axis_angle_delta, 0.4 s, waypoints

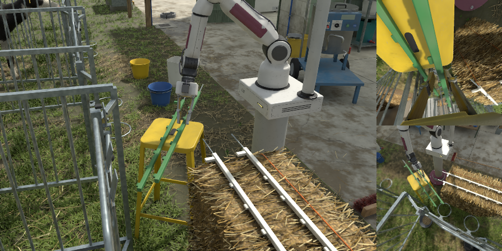R 476 -3 755, 27 44 -85, -86 50 -1, 28. Camera 911 1394 1533, -27 -83 -48, -95 31 0

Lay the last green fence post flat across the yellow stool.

position: -0.9 -2.8 -6.2; rotation: -0.08 0.90 0.43 0.9; gripper: 0.0
